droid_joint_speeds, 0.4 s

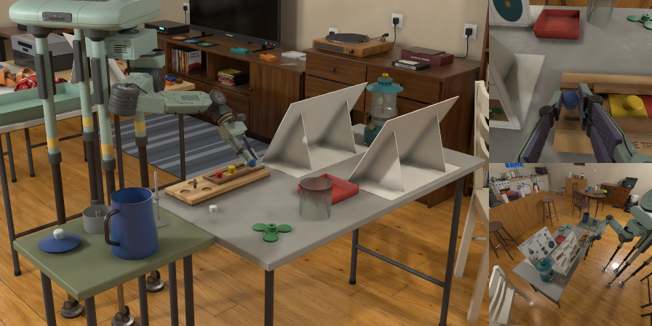R joints 83 95 -101 142 -144 79 95, 677 -145 62, 66 -31 -68, -43 -90 -1, 24. Torso joints 619. Base. Camera 1321 -2276 920, -28 89 -37, 95 30 0

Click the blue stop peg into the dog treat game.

[-0.02, -0.04, -0.06, -0.02, -0.07, 0.00, 0.01, 0.91, -0.001, 0.000, 0.000, 0.000]
